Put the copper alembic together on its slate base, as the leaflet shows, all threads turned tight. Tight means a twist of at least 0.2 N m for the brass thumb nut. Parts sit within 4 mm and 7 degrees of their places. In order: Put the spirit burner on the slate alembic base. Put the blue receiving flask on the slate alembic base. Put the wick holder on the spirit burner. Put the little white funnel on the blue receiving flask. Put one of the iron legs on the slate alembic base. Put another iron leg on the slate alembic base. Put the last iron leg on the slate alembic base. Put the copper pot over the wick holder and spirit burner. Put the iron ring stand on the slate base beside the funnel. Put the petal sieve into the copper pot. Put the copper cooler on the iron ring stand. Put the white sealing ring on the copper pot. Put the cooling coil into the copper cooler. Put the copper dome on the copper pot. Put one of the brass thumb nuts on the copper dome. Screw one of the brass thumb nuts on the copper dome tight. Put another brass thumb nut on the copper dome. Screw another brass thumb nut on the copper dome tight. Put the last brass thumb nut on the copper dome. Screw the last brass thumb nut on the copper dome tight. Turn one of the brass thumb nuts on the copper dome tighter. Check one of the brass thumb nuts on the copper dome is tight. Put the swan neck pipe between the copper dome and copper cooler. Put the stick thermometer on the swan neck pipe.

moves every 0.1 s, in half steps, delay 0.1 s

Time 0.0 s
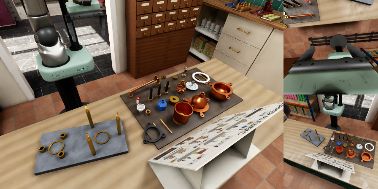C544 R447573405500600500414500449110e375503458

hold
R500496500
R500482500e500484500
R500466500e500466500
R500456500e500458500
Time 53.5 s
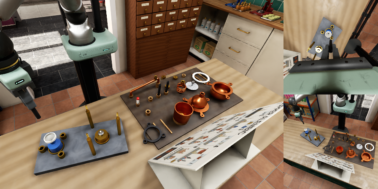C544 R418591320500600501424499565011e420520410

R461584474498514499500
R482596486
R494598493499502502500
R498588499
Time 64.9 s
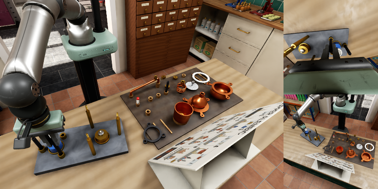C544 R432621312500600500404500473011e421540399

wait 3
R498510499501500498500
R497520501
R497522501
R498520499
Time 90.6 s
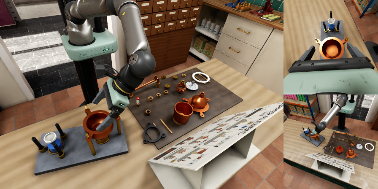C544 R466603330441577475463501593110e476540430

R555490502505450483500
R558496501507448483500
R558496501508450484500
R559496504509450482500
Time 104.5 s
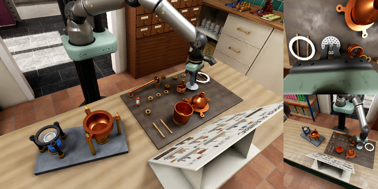C544 R574638415512599488431500428015e492543455

hold
R500496500
R500480500
R500458500
R498430499
R493410495
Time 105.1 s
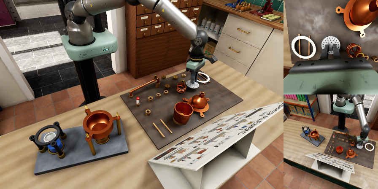C544 R574631415512599488431500428015e490538456

R482402486500502500500
R466408476
R448422462500504500500
R436440451500506500500
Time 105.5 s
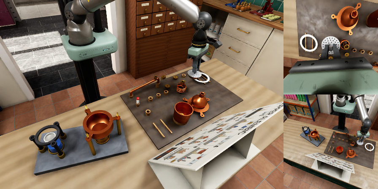C544 R569611411513598488430500429015e482524455

R426460443500506500500
R421476439502506501500
R417484437502506501500
R416488435500504500500
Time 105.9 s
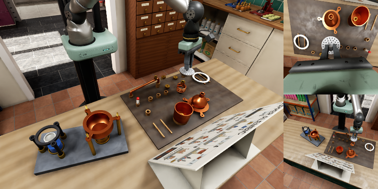C544 R552603398512598488426501432015e471514450

R416488435499504502500
R415488437499506502500
R417488437500508500500
R417488437500506500500
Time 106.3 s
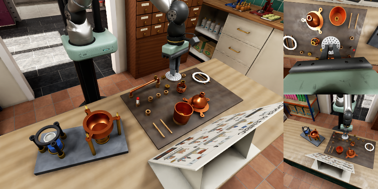C544 R533600384511598487424500435015e461508445

R417488437500506500500
R418488435500506500500
R416488435500506500500
R416488435499506502500e469494481
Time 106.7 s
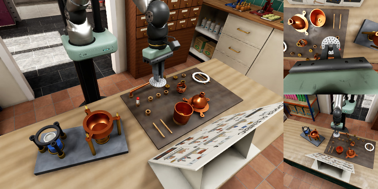C544 R514598369511598487421501439015e452505440

R417486437499506502500e471496480
R419488438500506500500e468498477
R415488437500506500500
R415488437500506500500
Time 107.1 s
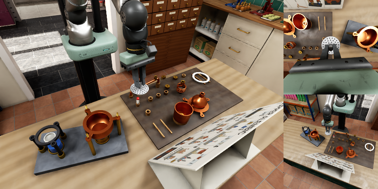C544 R495595355510598486418500443015e445504435

R418488435500506500500
R417490437500506500500
R417494437500506500500
R421506439500506500500
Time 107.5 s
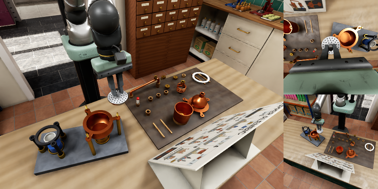C544 R477592341510599486415500447015e438506428

R436536449
R457560468498504499500
R479558483
R493540495
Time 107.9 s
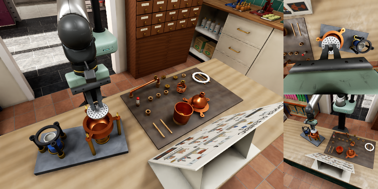C544 R464602331509598485414501450015e435512420

R500520500
hold
hold
hold
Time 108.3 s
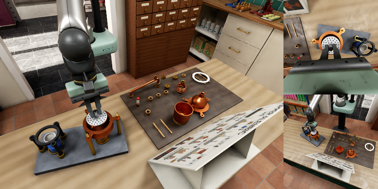C544 R464606331509598485414500450015e435513420

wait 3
R502510501501500503500
R502522501
R502530501
R500534500
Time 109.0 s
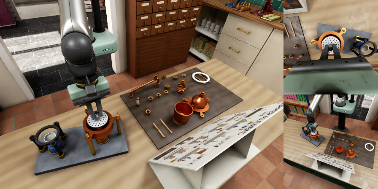C544 R464610331508599485414500450015e436514419

R500538500
R500540500
R499534502
R499530502
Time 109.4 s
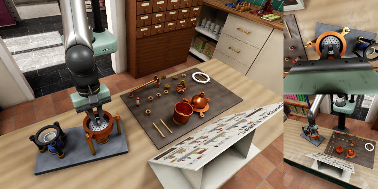C544 R464618331508599485414500450015e437518416

R500518500
hold
hold
R500502500500500500510
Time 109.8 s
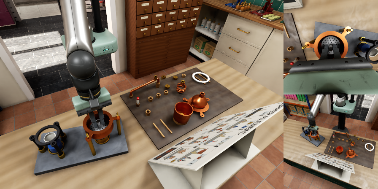C544 R464620331508599485414500450015e437519416

R500502500500500500509
hold
hold
R500488500
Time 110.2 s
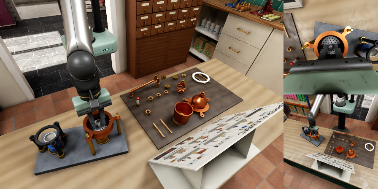C544 R464621331508599485414500450024e437519415

R500470500
R506446500
R516424504500498500500
R538424513498496499500
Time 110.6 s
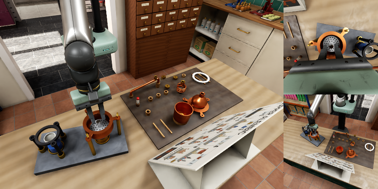C544 R466609331508599485414500449024e437514419

R567442522497494497500
R588472528497492497500
R597496532494490498500
R601508533494490498500
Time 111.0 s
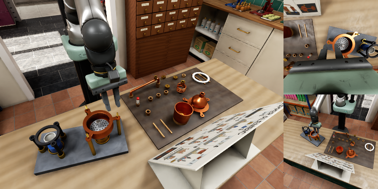C544 R481601336511598483417500445024e440511423

R601510533495490496500
R601510533495490496500
R601510533495492496500
R601510533495492496500
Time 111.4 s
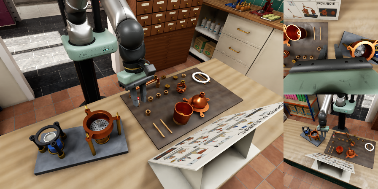C544 R506604345515597480421500438024e452514428

R601510533495490496500
R601510533495490496500
R601510533496490494500
R599516533496490494500
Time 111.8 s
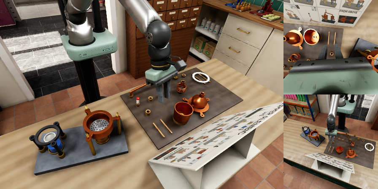C544 R529606352520596478426500433024e462520430

R597524532495490496500
R582540526497492497500
R557562518497496497500
R532566511497498497500
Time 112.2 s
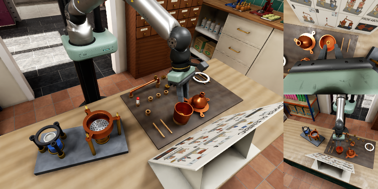C544 R546613358523595477430500428024e469528431

R515552506
R502530501
R498512499
hold
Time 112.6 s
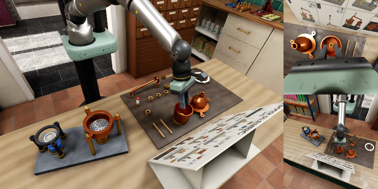C544 R549623359524594476431500428024e473535431

hold
R500500500
R500500500500500500540
R500500500500500500540
R500500500500500500540
R500500500500500500537
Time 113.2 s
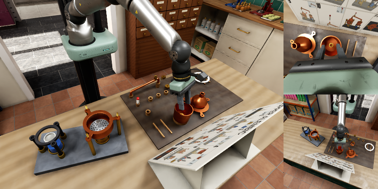C544 R549623359525594476431500428064e473535431

hold
hold
hold
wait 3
R501516498
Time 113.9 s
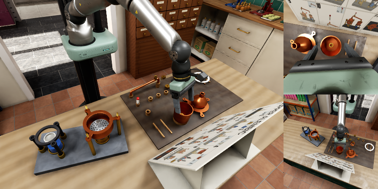C544 R549623359525594476431500428090e473535431

R503530499
R503534499
R500526500
R500514500
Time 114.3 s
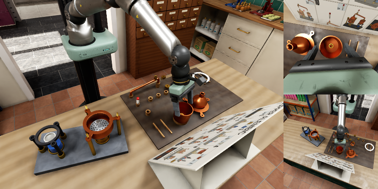C544 R549629359524594476431500428090e474538430

hold
hold
hold
R500500500500500500460
R500500500500500500460
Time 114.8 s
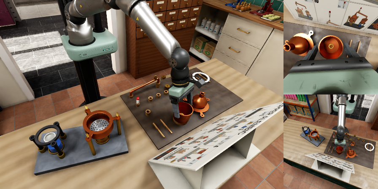C544 R549630359525594476431500428090e474538429

R500500500500500500460
R500500500500500500490
R500488500500500500490
R500470500500500500490
R500442500
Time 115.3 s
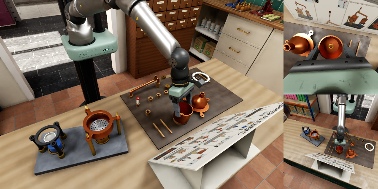C544 R549628359524594477431500428078e474537430

R498416499
R491400496
R480396492500502500500
R462406487500504500500
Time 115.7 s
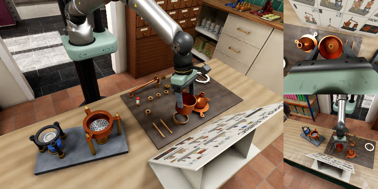C544 R547610358524594476430500428078e470527432

R441420481500506500500
R422438475500510500500e460444510
R408458470500512500500
R405474469500512500500
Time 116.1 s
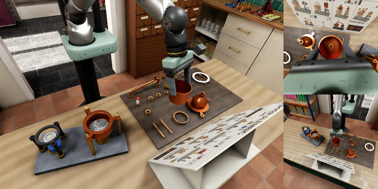C544 R533594353523594475426500433078e460515434

R401482467500512500500
R398484469500512500500
R398486469499512502500
R398486469499512502500
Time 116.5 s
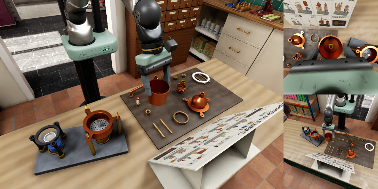C544 R511590346521594473420500440078e449507434

R400486469502512501500
R400484469500512500500
R401486467500512500500
R398486469500512500500
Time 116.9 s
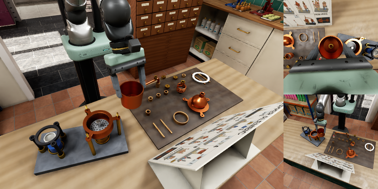C544 R488587339518594471415500448078e440502433

R399486467500512500500
R398486469500514500500
R400486469500514500500
R400484469500512500500
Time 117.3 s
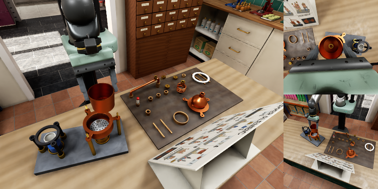C544 R465584332515594470410500457078e431500432

R398486469499512502500
R399488467499512502500
R401490467500512500500
R402508470500512500500
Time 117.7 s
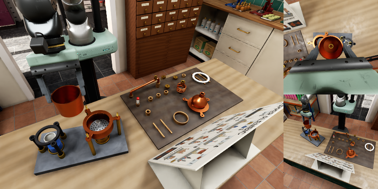C544 R446582325512594468407500464078e425500430

R408532472500512500500
R430554477500508500500
R458574488500504500500
R481572495
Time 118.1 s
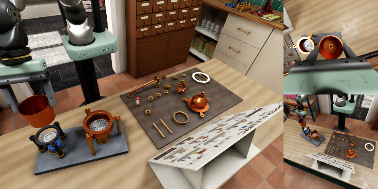C544 R425591319510594468404500472078e417505422

R492554499500502500500
R497532501
hold
hold
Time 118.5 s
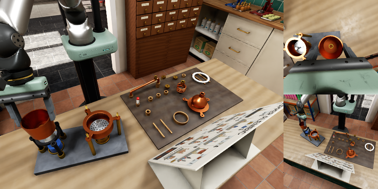C544 R423602318509594468404500473078e417508419

hold
hold
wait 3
R502510501498500499500
R501520503
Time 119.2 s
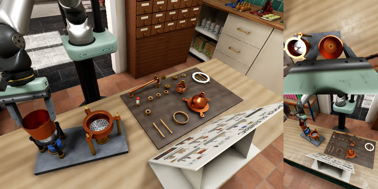C544 R423602318509594467404500473078e417508419

R499522502498500499500
R500518500
R500514500
R500512500
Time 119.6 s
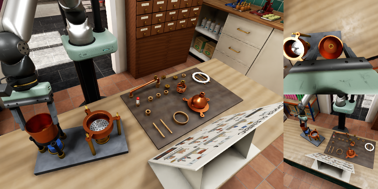C544 R423607319510594467404500473078e417509418

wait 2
R500502500
hold
R500504500500500500532
hold
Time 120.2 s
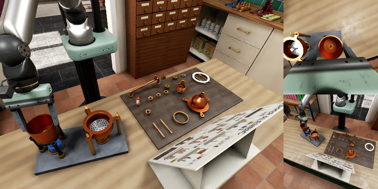C544 R423608319510594467404500473083e417510418

hold
hold
R500496500
R500480500
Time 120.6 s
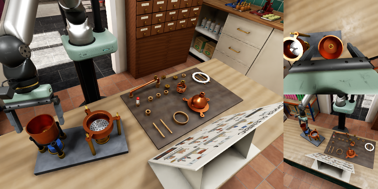C544 R423608319510594467404500473110e417510418

R501460503
R515440512500498500500
R535434525500496500500
R560460539500492500500
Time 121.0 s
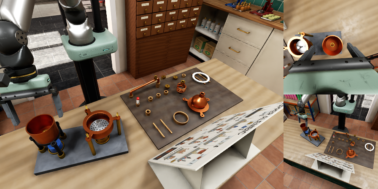C544 R427596321510594467404500471110e418504424

R578494552500490500500e535474537
R587510558500488500500
R587514558500488500500
R584516559500488500500
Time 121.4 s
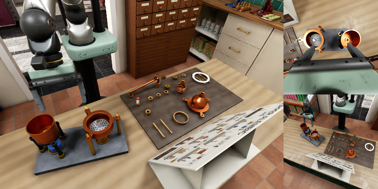C544 R446597334513594467407500463110e425499432

R586516560502488501500
R586514560502490501500
R587514558500490500500
R587514558500488500500
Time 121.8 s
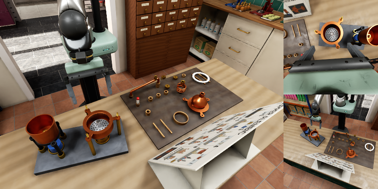C544 R465600347515594469411500455110e432496438

R587516558500488500500
R587516558500488500500
R586514560500488500500
R586514560500488500500
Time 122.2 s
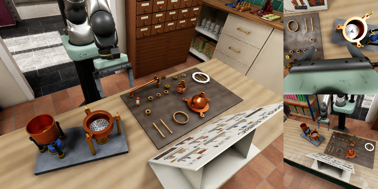C544 R484603360518594470415499447110e440496443

R586516560500488500500
R584516559500488500500
R584516559502490501500
R587514558502490501500
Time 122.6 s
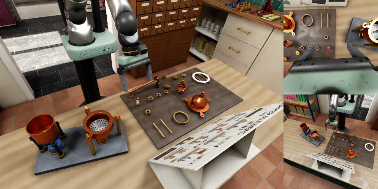C544 R503607373520594472420499440110e448497448

R587514558501488498500
R584514559501488498500
R584514559500488500500
R588516560500488500500
